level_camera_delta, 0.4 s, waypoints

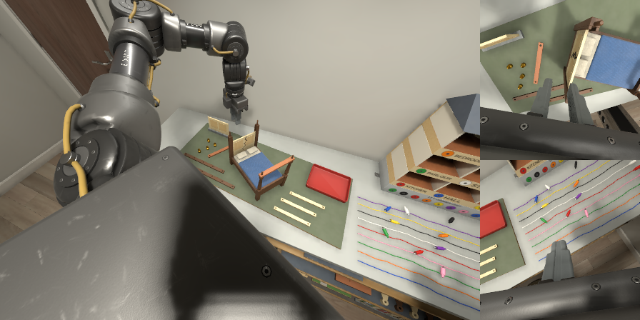R 538 437 -1, 37 82 44, 76 1 -65, 0. L -18 474 571, 0 100 1, 52 1 -85, 25. Base. Head 46 53. Camera 1533, 0 80 60, 100 0 0

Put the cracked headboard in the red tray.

R500500500500500500501 L535498486499500500500 B500500500
